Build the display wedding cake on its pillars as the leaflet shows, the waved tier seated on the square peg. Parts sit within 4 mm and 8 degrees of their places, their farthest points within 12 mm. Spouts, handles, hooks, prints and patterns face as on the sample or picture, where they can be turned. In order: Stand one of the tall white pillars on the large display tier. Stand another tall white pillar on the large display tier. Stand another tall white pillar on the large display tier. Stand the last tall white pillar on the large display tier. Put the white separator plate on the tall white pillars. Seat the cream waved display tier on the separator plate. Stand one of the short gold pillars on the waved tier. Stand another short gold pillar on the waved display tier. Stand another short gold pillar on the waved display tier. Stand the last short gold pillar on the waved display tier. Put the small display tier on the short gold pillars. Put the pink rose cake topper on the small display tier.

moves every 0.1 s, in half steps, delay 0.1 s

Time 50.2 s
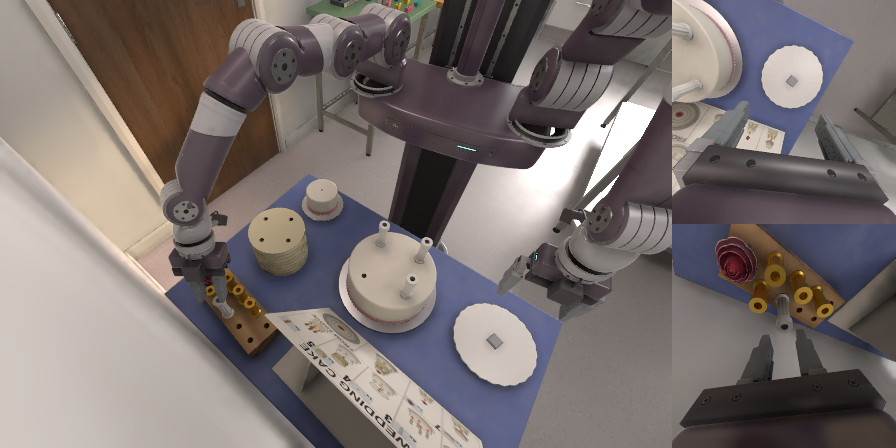C554 R439655313501595468600500501034e475558374 L591633304500600500588500453094e600516340

R504510501
R509522502498500502500
R507532503
R502536502
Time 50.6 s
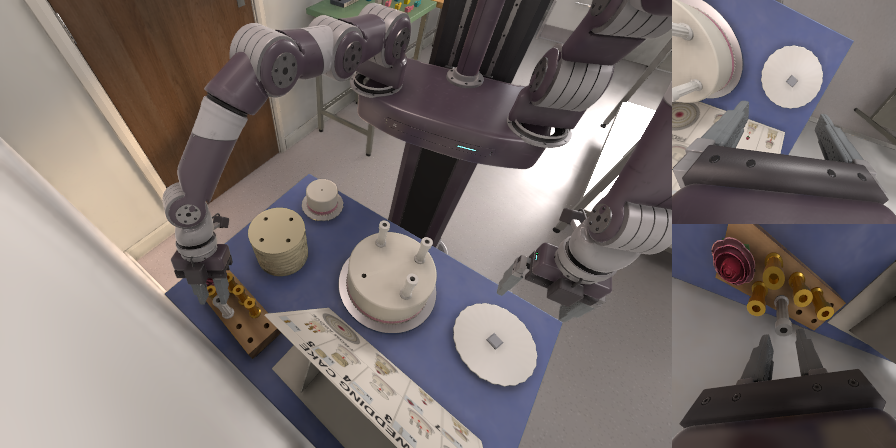C554 R439658313500595467600500501034e475560374 L591633304500600500588500453094e600516340

R500532502
R500520502
R500510502
hold
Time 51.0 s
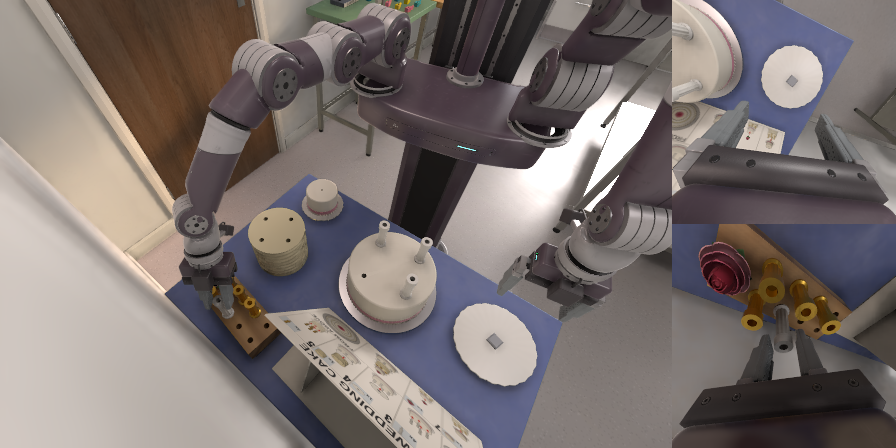C554 R440665313500595467600500501034e475565373 L591633304500600500588500453094e600516340

hold
R503498504500500500485
hold
hold
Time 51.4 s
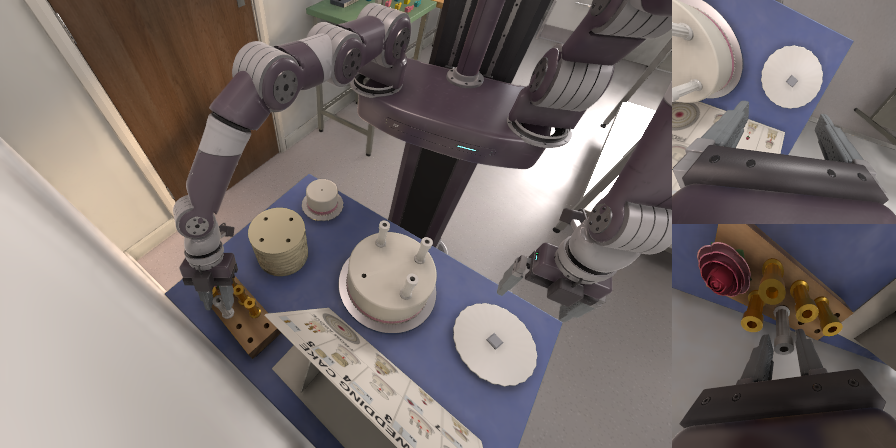C554 R439665313500594467600500501025e475566373 L591633304500600500588500453094e600516340

hold
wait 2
R500476502
R502450502
R504422501
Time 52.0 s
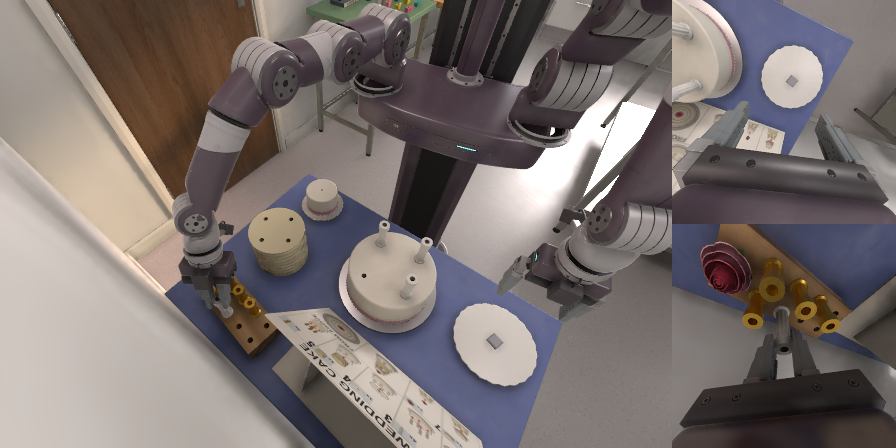C554 R439662313500594467600500501024e475564373 L591633304500600500588500453094e600516340

R509404502500504500500
R526402507500514500500
R543416512502524498500
R556442513502530498500
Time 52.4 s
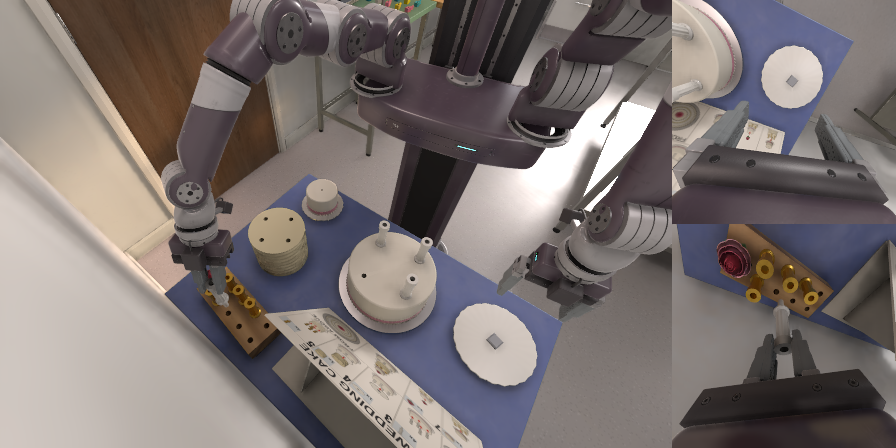C554 R443643314497594467600501493024e478547375 L591633304500600500588500453094e600516340

R564466515500534500500
R568484515500536500500
R568490515500536498500
R566492515500536498500
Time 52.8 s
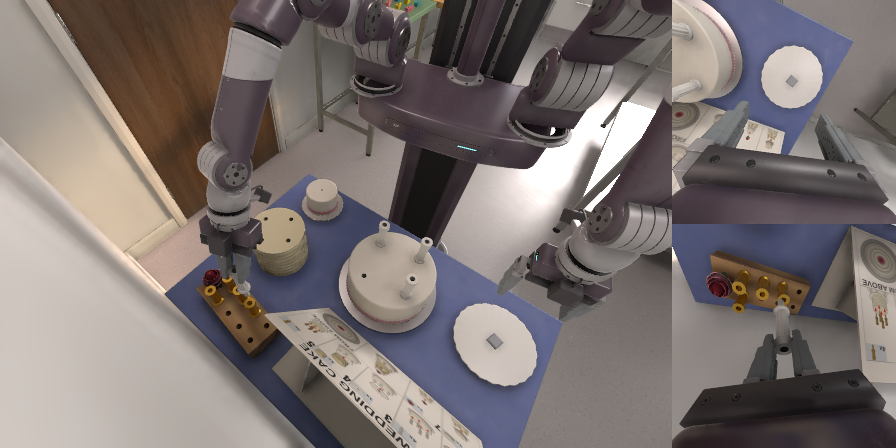C554 R455636317490594468596501471024e489533376 L591633304500600500588500453094e600516340

R566494515502536498500
R567494517502538498500
R567494517500538498500
R567494517500538498500
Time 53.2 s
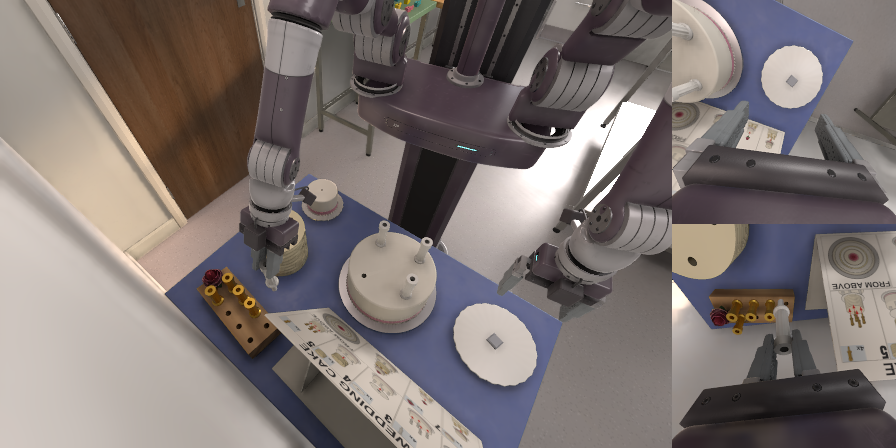C554 R471635320481594473582501443024e499526375 L591633304500600500588500453094e600516340

R565494517500538498500
R567494519500538498500
R567494517500538498500
R565496519502538500500
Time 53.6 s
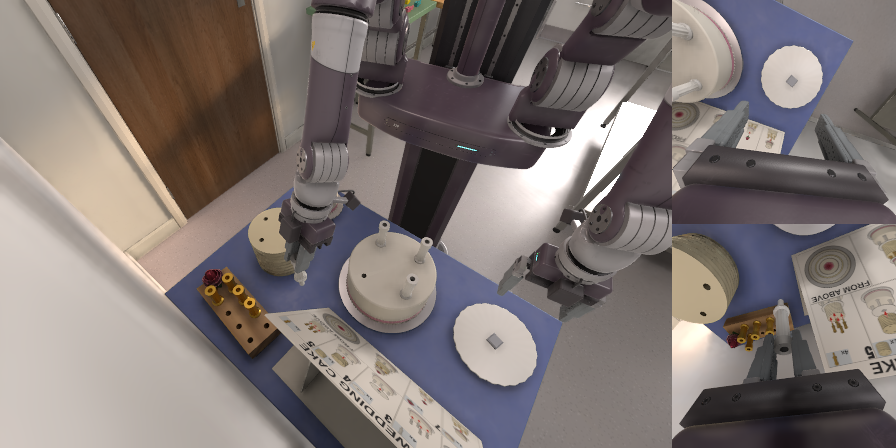C554 R485634323474594479563500422024e510522374 L591633304500600500588500453094e600516340

R565496519502538500500
R565496519500536498500
R565494519500536498500
R565494519500538498500
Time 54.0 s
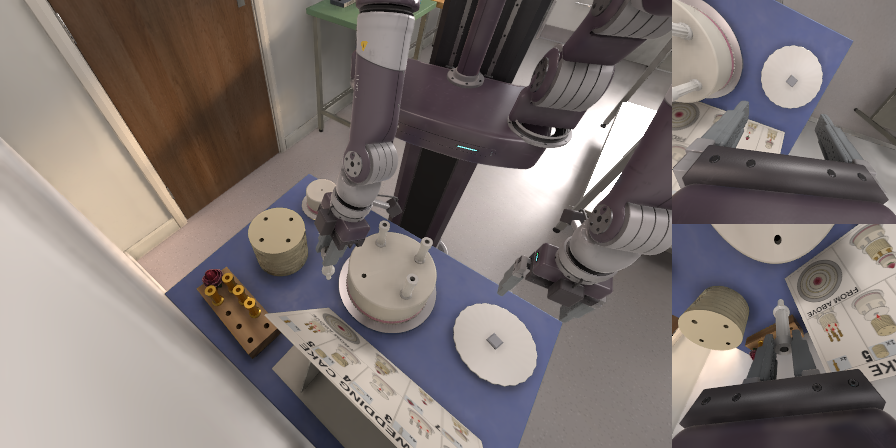C554 R498633326470594486542500409024e520521373 L591633304500600500588500453094e600516340

R565494519502538498500
R563494518502536498500
R558496515500534498500
R546496513500526500500
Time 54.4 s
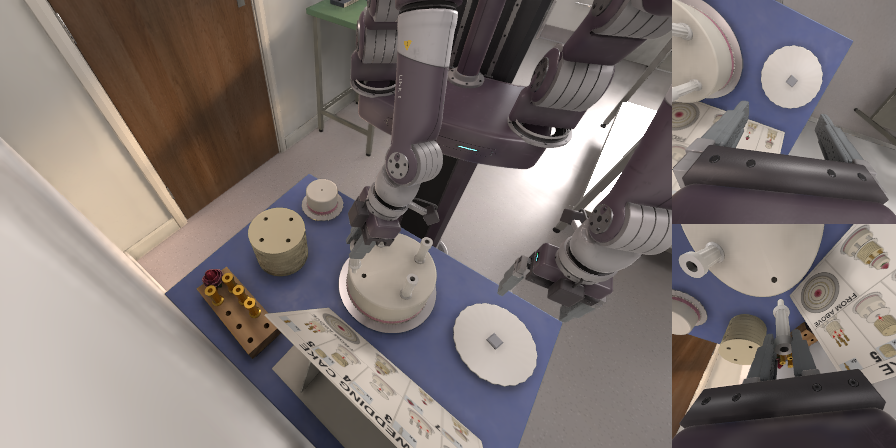C554 R514632330467594496512500401024e530520373 L591633304500600500588500453094e600516340

R531498510500518500500
R516498507
hold
hold
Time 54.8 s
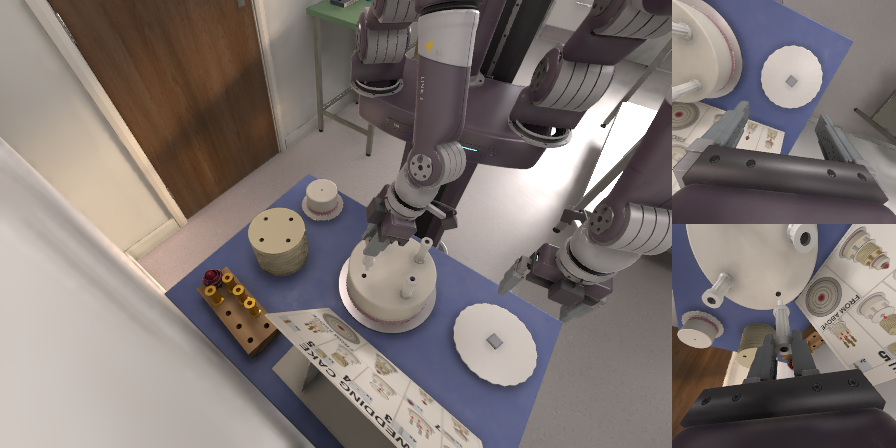C554 R519631331467594500501500400024e534521373 L591633304500600500588500453094e600516340

hold
hold
hold
R496498503
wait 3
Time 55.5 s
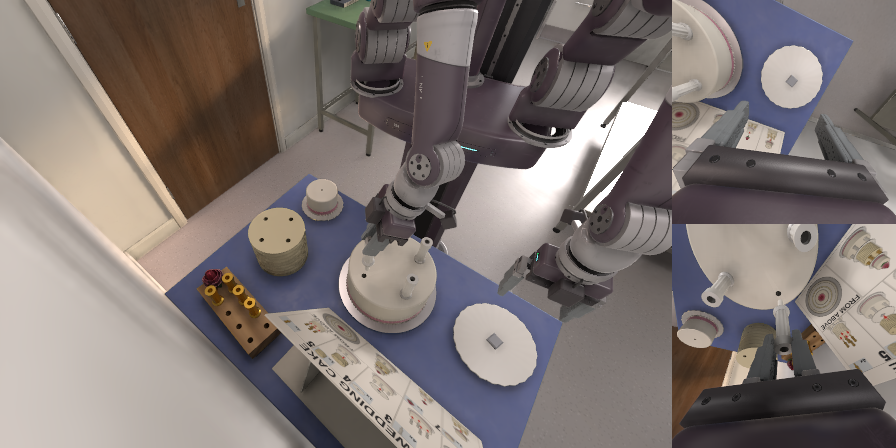C554 R519631331467594500501500400024e534521373 L591633304500600500588500453094e600516340

R497518505
R495538507
R495540507
R497534505
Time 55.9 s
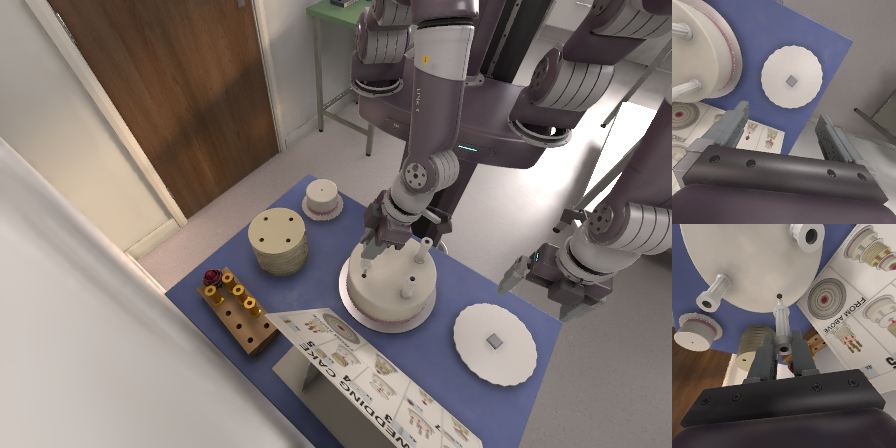C554 R519635332467594500501500400024e534523371 L591633304500600500588500453094e600516340

R498530502
R499530504
R501534504
R501536504
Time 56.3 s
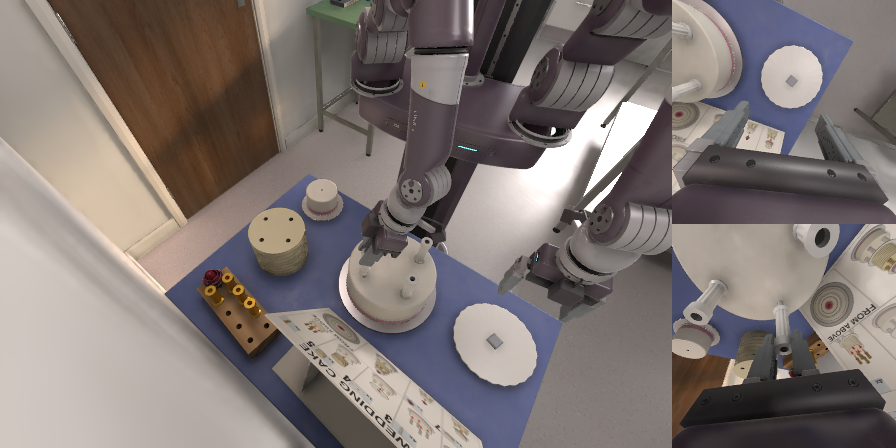C554 R518644332467594500501500400024e534528367 L591633304500600500588500453094e600516340

R500528502
R500518502
R501508504
hold
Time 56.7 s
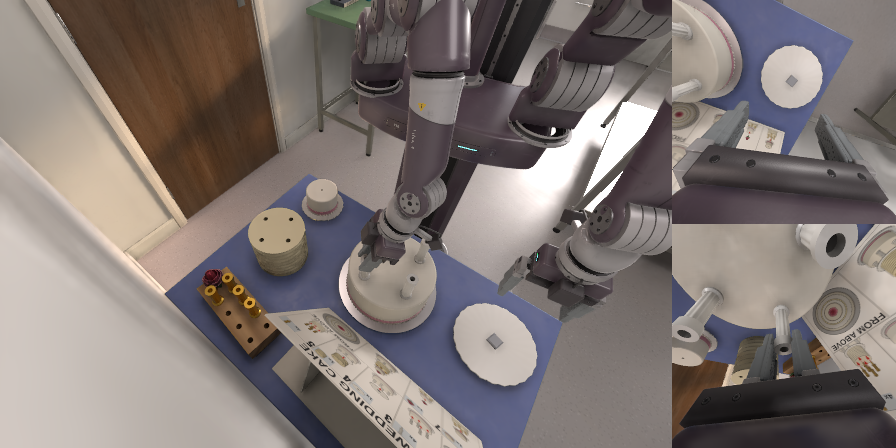C554 R518650332467594500501500400024e534533365 L591633304500600500588500453094e600516340

hold
hold
R498500502502500498510 L502520502500508500493
R498496502 L506546501500516500478
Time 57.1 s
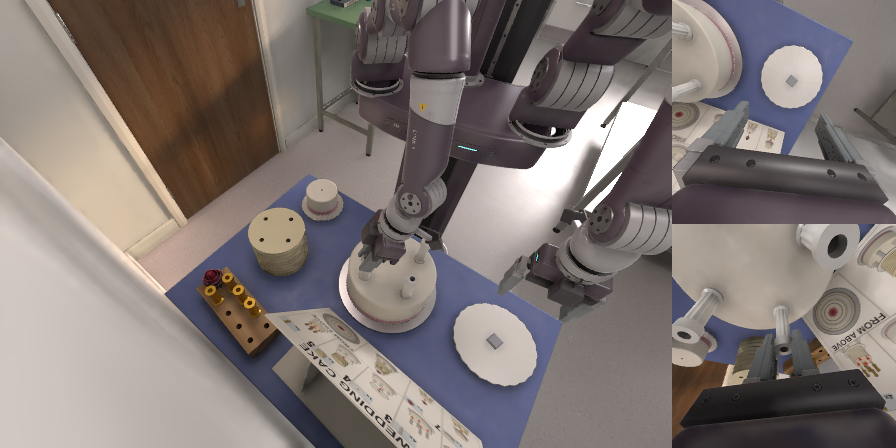C554 R518650332467594500501500400024e535533364 L591633303500600500588500452093e600516340

R498478502 L508570498500524500500
R497456505 L512590500498530500486
R485438515500502490500 L514600499498532500500
R469434527500500480500 L514600499498534500486
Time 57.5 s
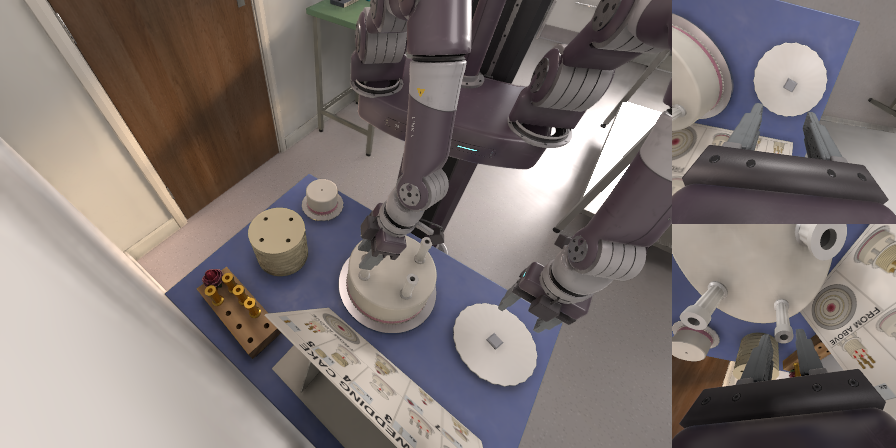C554 R518644333468595500501501400034e534530367 L593651303500600501577501436058e599527331

R453454538500500471500 L512600500498534498500
R440480547499500467500 L512592500498532498494
R429494553500500469500 L510572500498526500500
R422498559501500475500 L506546499498516500500
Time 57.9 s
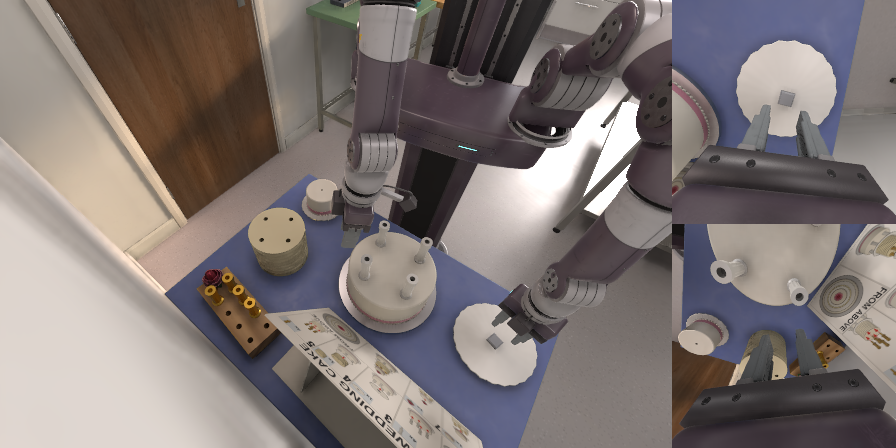C554 R507636342490600500501500400034e521519376 L596672302500600501559501420038e599545321

R417498562501500485500 L504522499498508500500
R415498562501500494500
R415500562
R420500559
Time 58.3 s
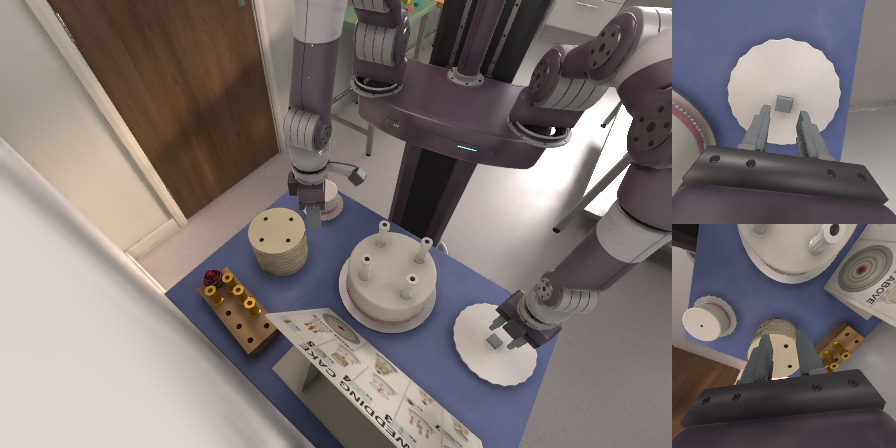C554 R489636354501600500501500400034e505516383 L597676302500600500555501416038e600551319

R440500545
R459498531
R481498516 L500498502
hold
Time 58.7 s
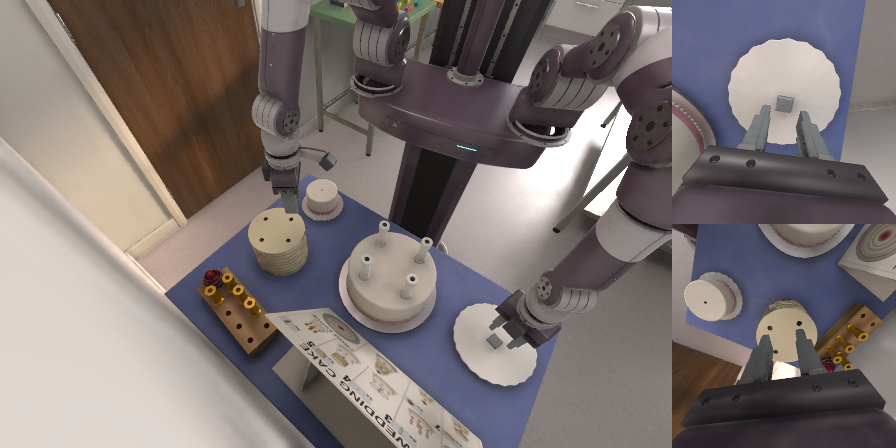C554 R478636363501600500501500400034e496516388 L596676302500600500555500416038e600551319

hold
R500500502
hold
hold
R500498502 L500516500
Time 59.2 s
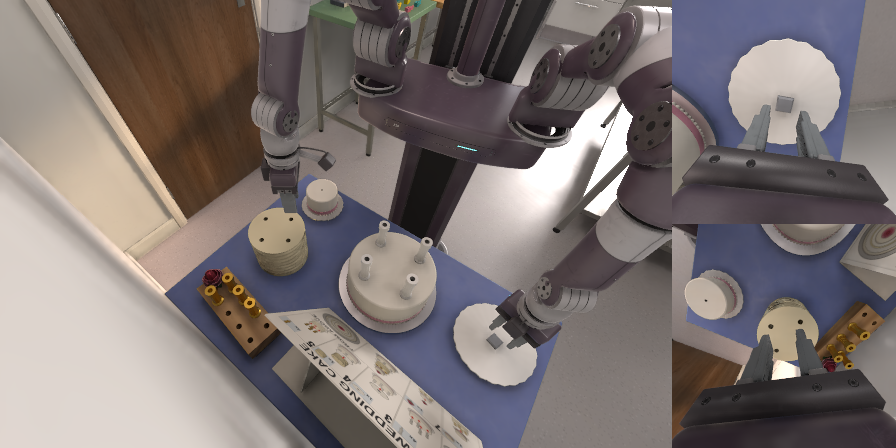C554 R478636363501600500501500400034e496516389 L596676302500600500555500416038e600551319

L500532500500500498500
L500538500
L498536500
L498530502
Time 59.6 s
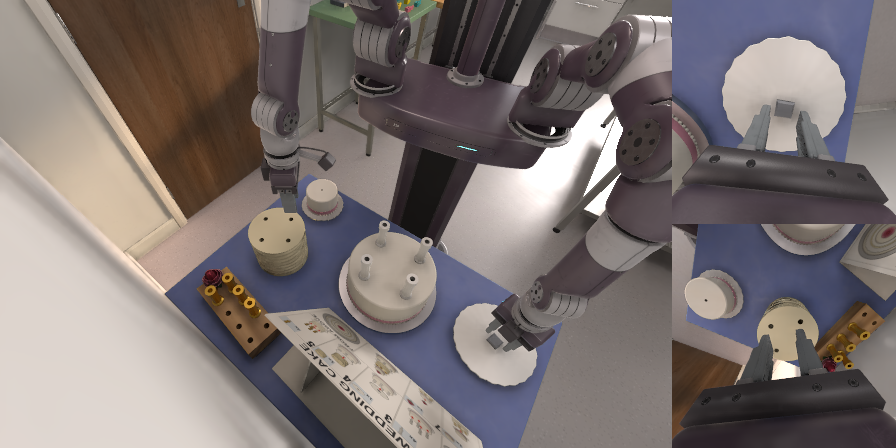C554 R478636363500600500501500400034e496516389 L596682302501600501555500417038e599556317

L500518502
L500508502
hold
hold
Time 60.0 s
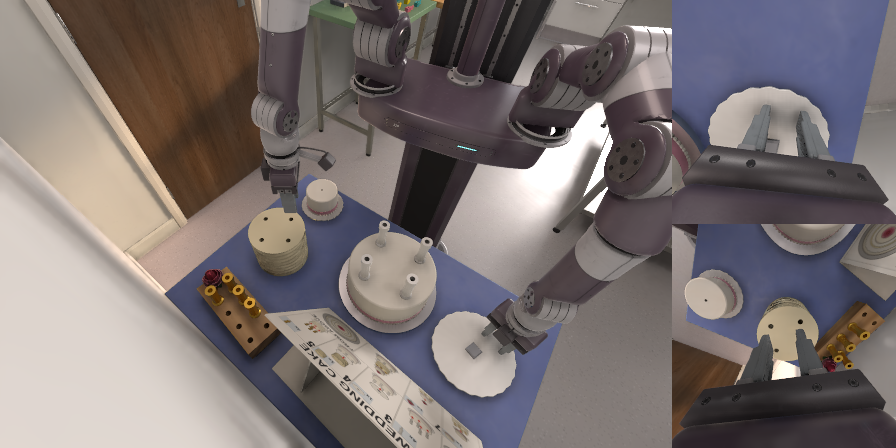C554 R478636363500600500501500400034e496516389 L596687302501600500555500416038e599561316

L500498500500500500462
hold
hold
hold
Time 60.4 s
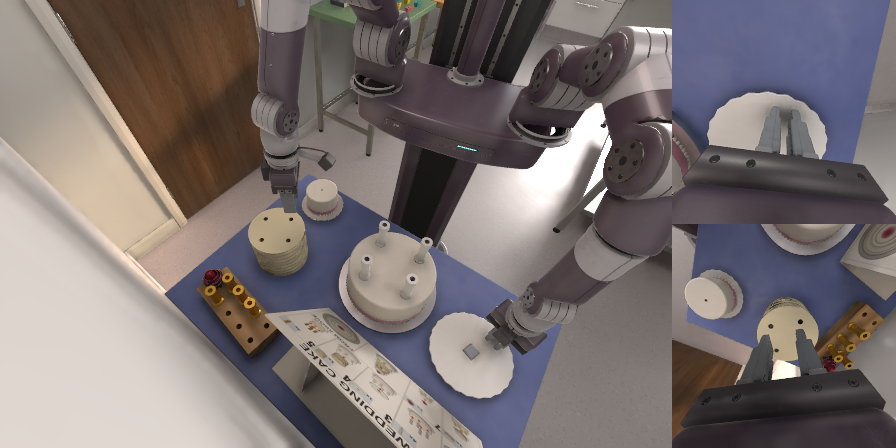C554 R478636363500600500501500400034e496516389 L596687302501600500555500416000e599561316

hold
hold
L500482502498500500510
L498466500498500500521
L480460494
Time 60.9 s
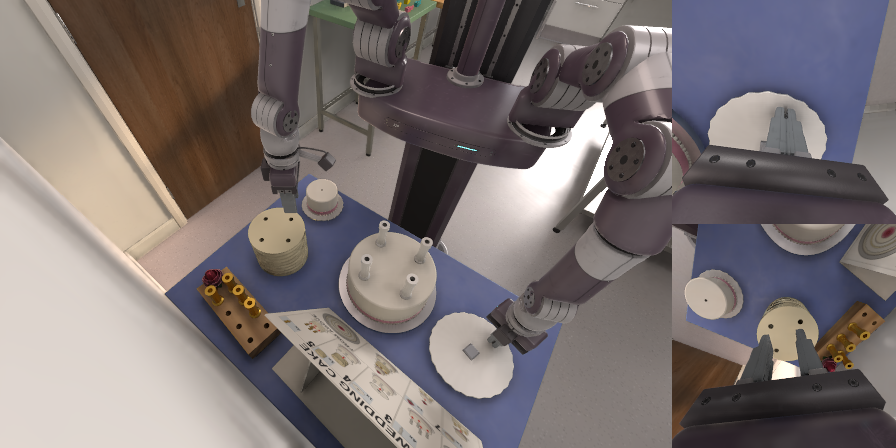C554 R478636363500600500501500400034e496516389 L596686301501600500555500416010e599560316

L458460486500500502512
L445468481
L440478478500500500505
L454488483
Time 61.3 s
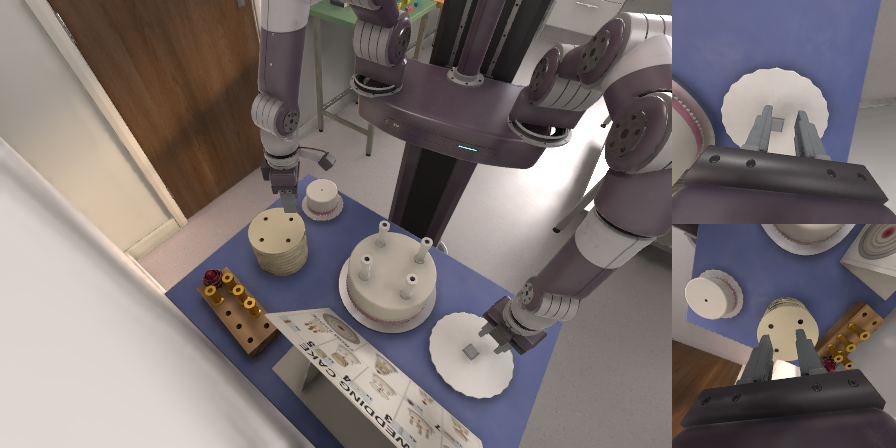C554 R478636363500600500501500400034e496516389 L588678299500600499555500416033e594554318

L469492490
L485496497500500502500
hold
hold
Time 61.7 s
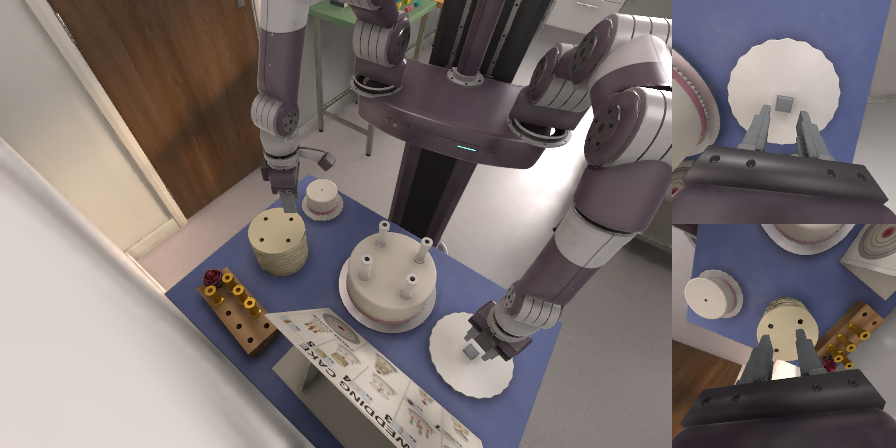C554 R477636363501600500501500400034e496516389 L581676296500600500555499417038e589553319

hold
L502514500
L502530500
L500538500
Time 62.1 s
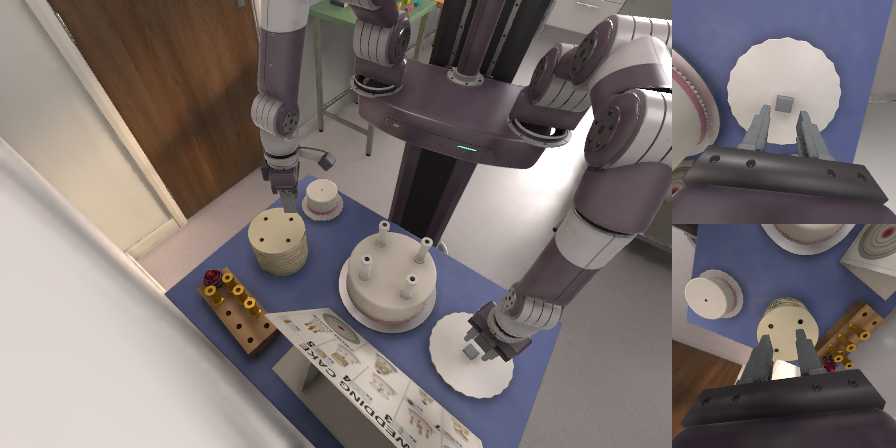C554 R478636363501600500501500400034e496516389 L581677296500600500555500416038e589555319

L500538500
L500530502
L500518502
L500506502
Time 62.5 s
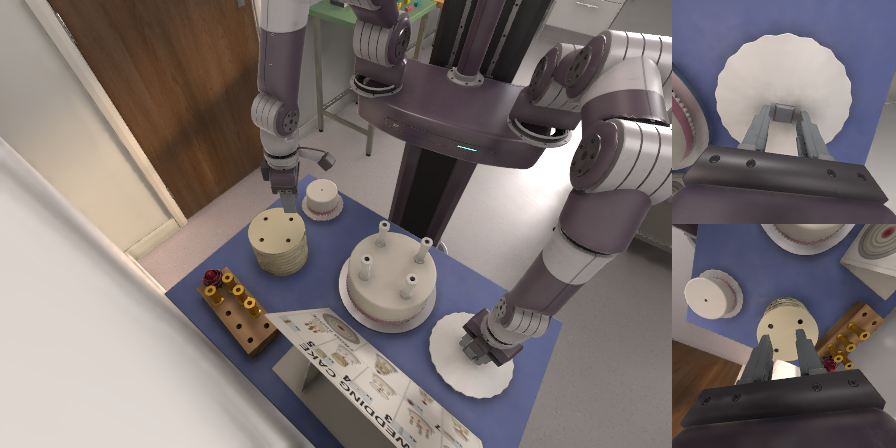C554 R478636363501600500501500400034e496516389 L581685296500600500555500416038e589562317

hold
L502498502
L502498502500500500462
hold
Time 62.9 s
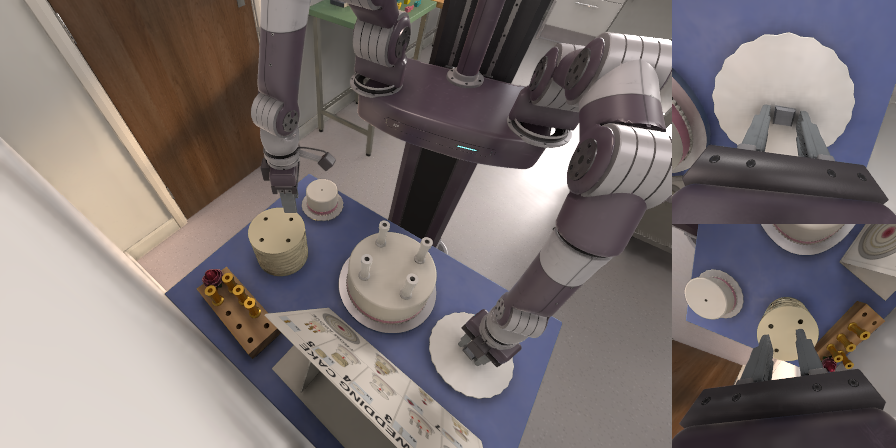C554 R478636363501600500501500400034e496516389 L581687296500600500555500416038e589563317

hold
hold
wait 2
L498478502
L497456505500498500500
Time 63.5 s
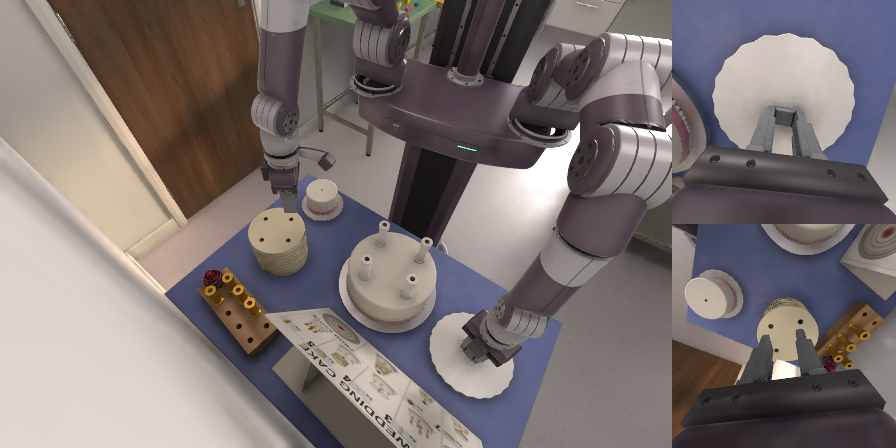C554 R478636363501600500501500400034e496516389 L581686296500600500555500416027e589563317

L491432514500494500500
L484414524500490500500
L477406529502488500500
L474408534502488500500
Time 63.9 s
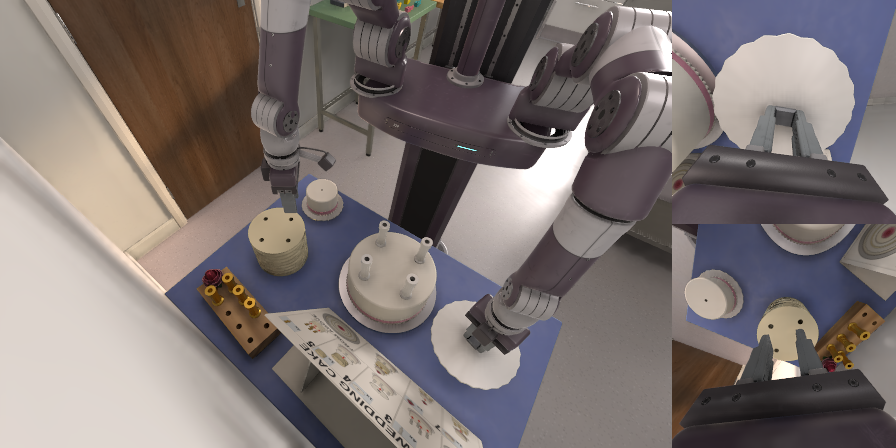C554 R478636363501600500501500400034e496516389 L579671299500600499560499420027e588550321

L475408536502486500500
L475408536502486502500
L470410541502484502500
L465416546502480500500
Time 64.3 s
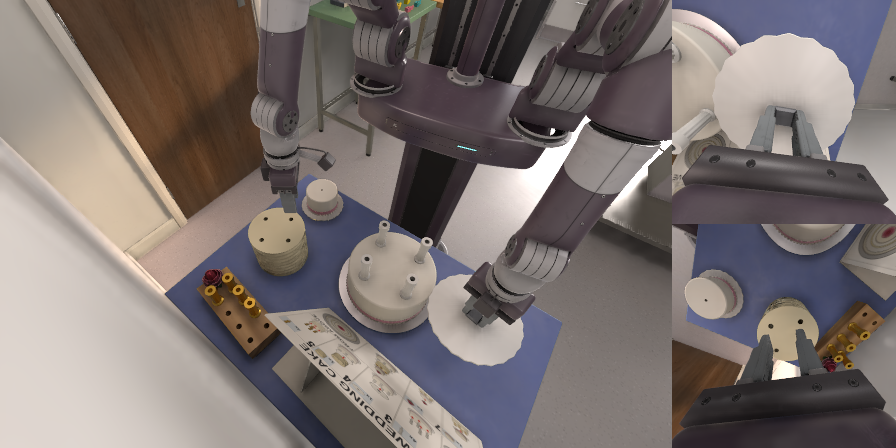C554 R477636363501600500501500400034e496516389 L574653305500600499567500425027e586532331

L456434556502476500500
L449452568502472502500
L444468575502470502500
L445478572502470502500
